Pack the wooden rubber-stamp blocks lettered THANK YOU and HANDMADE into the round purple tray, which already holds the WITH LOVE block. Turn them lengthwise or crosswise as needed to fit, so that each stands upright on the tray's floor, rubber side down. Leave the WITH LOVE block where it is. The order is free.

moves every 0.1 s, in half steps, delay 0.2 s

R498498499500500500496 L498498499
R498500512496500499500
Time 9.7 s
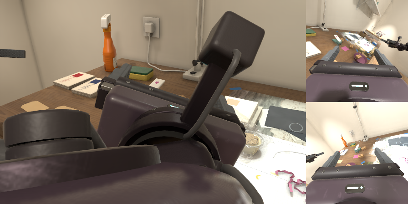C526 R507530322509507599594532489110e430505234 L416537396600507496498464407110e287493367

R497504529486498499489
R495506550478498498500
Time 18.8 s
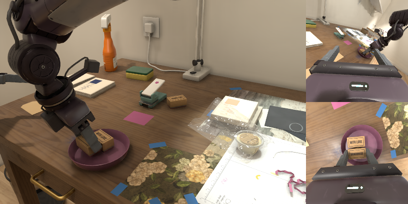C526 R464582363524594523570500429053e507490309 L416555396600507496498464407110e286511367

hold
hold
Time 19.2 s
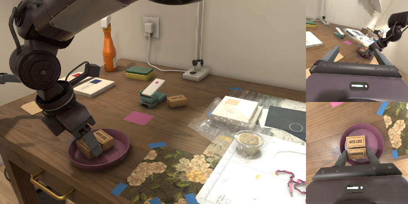C526 R464584363524594523570500429063e507491309 L416555396600507496498464407110e286511367

hold
hold
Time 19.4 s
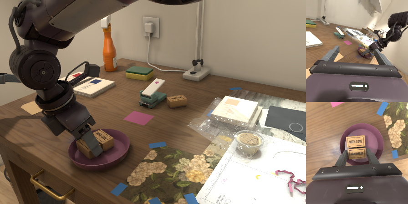C526 R464584363524594523570500429058e507491309 L416555396600507496498464407110e286511367

hold
hold
hold
R501500498
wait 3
R500480497
R501458498500498500503
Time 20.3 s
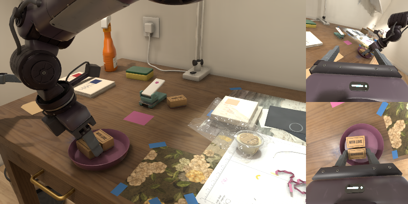C526 R464584363524594523570500429058e507491309 L416555396600507496498464407110e286511367

R505436504500488500500e515462494
R511422512502478501505e516436490
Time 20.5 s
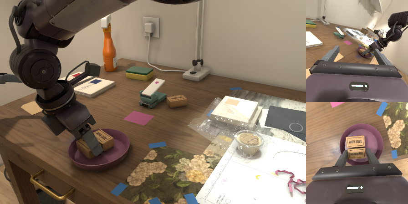C526 R464582363524594523570500429058e507490309 L416555396600507496498464407110e286511367

R530428530503472500500e520434475
R548442546501468498508e516450467
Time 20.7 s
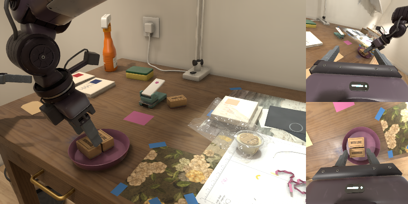C526 R465575364523594524573500432058e508487308 L416555396600507496498464407110e286511367

R560466559500468500500
R567486567502468501510
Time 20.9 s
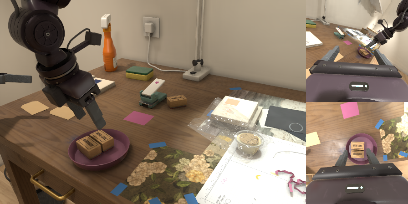C526 R468567367520594528580501440058e511479306 L415555396600507496498464407110e286511367

R570496569503466500500
R570498569504466498508
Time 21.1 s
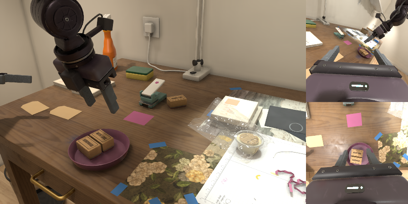C526 R474563374516594530587501450058e512475302 L416555396600507496498464407110e286511367

R568498568503468500500
R567498567503468500500
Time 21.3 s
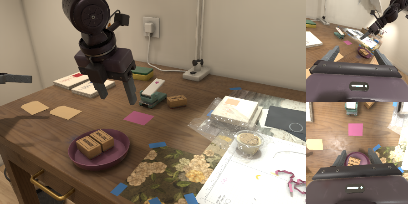C526 R482563382512594532592501462068e512475300 L416555396600507496498464407110e286511367

R568498568503466500500e493492531
R570498567501466498500e489490545
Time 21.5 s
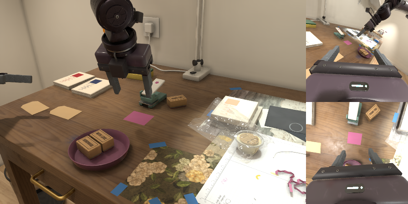C526 R490563390508594534596501474071e512474301 L416555396600507496498464407110e286511367

R568498565503468497500e485496550
R565504566504468498500e479500558
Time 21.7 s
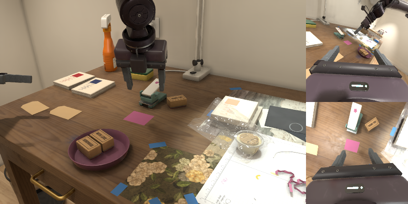C526 R498563398503593536599502487071e512474304 L416555396600507496499464407110e286510367

R562518560503468500500e470510569
R552538550503470500500e464524574
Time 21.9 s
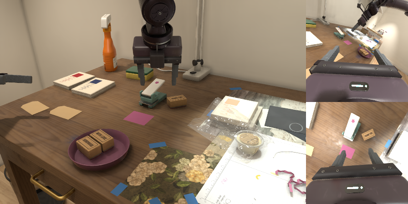C526 R506563405499593536600501499071e510473310 L416555396600507496499464407110e286511367

R533550532501474498500
R519550518501480498500
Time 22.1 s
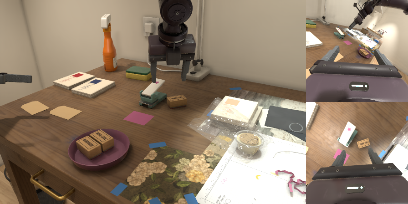C526 R513564413495593537599501512071e507474317 L416555396600507496498464407110e286510367

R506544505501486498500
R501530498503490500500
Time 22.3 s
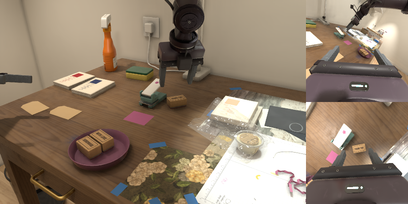C526 R517570417491593537597501522071e503477324 L416555396600507496499464407110e286510367

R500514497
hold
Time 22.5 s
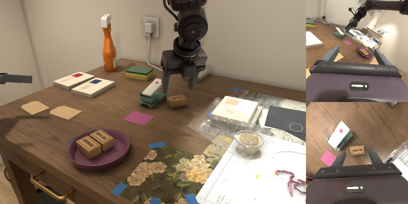C526 R518575418489593536596501528071e500480328 L416555396600507496499464407110e286510367

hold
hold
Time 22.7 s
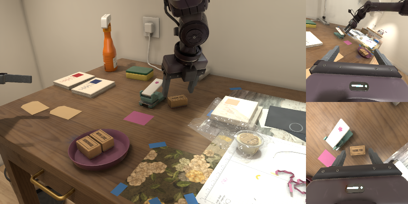C526 R518577418488592537595501530071e499481328 L416555396600507496498464407110e286510367

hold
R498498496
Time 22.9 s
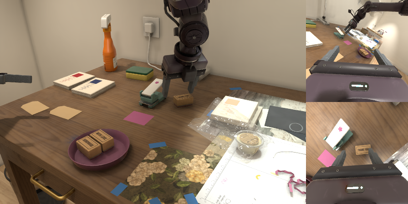C526 R518577418488592537595501530071e499481328 L416555396600507496498464407110e286510367

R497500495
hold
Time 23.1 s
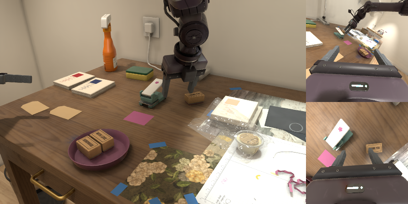C526 R518577418488592537595501530071e499481328 L416555396600507496498464407110e286510367

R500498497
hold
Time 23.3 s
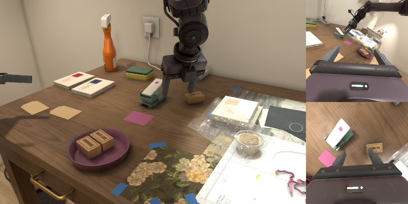C526 R518577418488592537595501530071e500481328 L416555396600507496498464407110e286510367

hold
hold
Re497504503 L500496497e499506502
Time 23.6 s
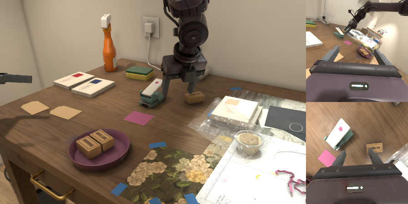C526 R518577418488592537595501530071e500481328 L416555396600507496498464407110e286510367

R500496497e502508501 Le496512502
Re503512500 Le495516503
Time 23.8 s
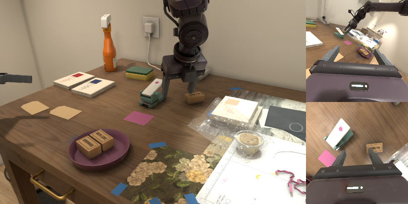C526 R518577418488592537595500530071e500481328 L416555396600507496498464407110e286510367

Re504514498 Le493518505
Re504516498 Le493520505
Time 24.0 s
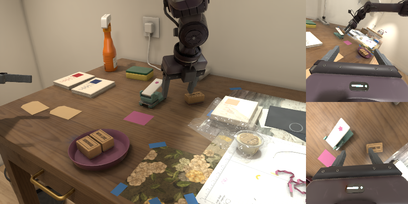C526 R518577418488592537595500530071e500482327 L416555396600507496498464407110e286511367

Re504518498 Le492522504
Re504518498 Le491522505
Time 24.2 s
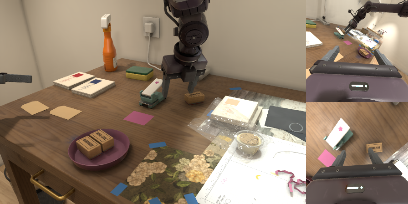C526 R518577418488592537595500530071e501483326 L416555396600507496498464407110e285513367

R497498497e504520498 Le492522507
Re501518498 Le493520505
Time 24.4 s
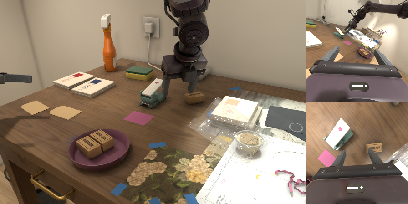C526 R518577418488592537595500530071e502485325 L416555396600507496499464407110e284515368

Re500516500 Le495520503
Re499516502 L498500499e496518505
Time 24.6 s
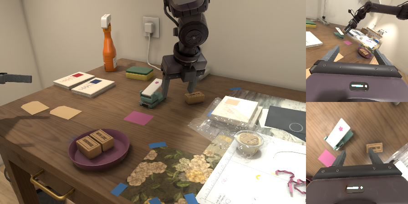C526 R518577418488592537595500530071e503487324 L416554396600507496498464407110e282517368

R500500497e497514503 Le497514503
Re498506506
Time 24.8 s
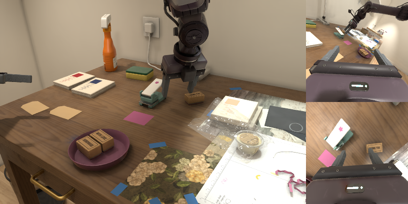C526 R518577418488592537595500530071e503488324 L416554396600507496499464407110e282519368

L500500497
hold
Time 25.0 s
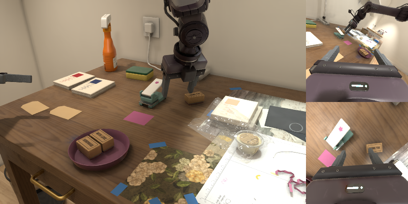C526 R518577418488592537595500530071e504490323 L416554396600507496498464407110e281520369

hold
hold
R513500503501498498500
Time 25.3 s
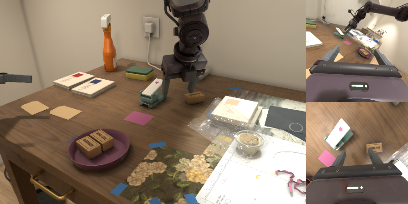C526 R518577418488592537595501530071e504490323 L416555396600507496498464407110e281520369

R531500510
R544502515500498500500
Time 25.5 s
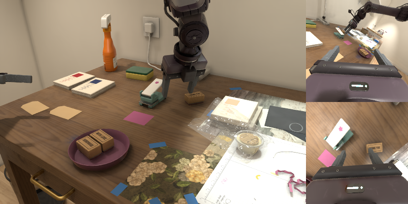C526 R518577418488592537595500530071e504490323 L416555396600507496498464407110e281520368

R551504516502498501500
R547502515503498500500
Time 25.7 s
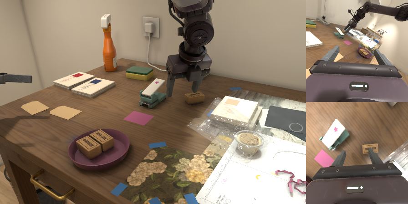C526 R523578420488592537595500531071e502490326 L416555396600507496498464407110e281521368

R535500510
R515508510
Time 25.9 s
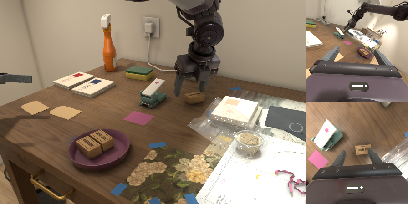C526 R529578422487592537595500532071e498492332 L416555396600507496499464407110e281521368

R501518508
R496526505
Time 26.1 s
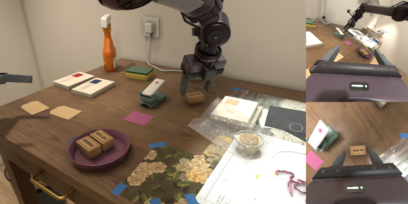C526 R532578423487592538595500532071e493495337 L416555396600507496498464407110e281521368

R497526500501500498460
R497518497501500498460
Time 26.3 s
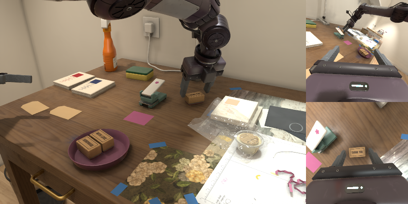C526 R532581425487592538595500532071e489498340 L416555396600507496498464407110e281520368

R499508494500500500460
hold
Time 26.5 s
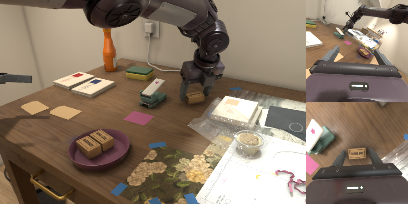C526 R532584425487592538595500533071e487501342 L416555396600507496498464407110e281520368

R497498495500500500460
R497498495500500500460
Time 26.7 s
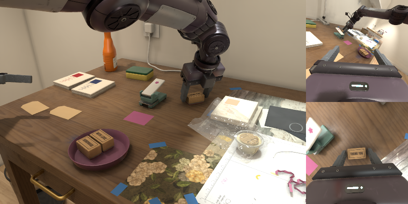C526 R532585425487592537595500533060e486502342 L416555396600507496498464407110e281520368

R497498495500500500490
R497498495503500500490
